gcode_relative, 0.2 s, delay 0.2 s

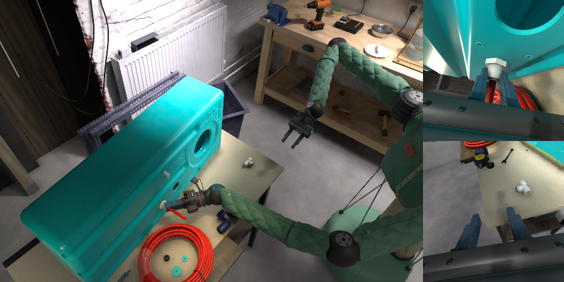R 616 -219 118, 66 56 -50, 65 -76 0, 46. L 1192 88 107, 98 18 -7, -6 -9 -99, 21. Camera 1086 730 1209, -7 -67 -74, -100 8 2

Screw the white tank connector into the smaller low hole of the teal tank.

T1 G91 G1 X0.2 Y-0.3 Z-0.1
T2 G91 G1 X0.5 Y-0.7 Z0.3 A-0.2 B0.6 C0.3 S34.6
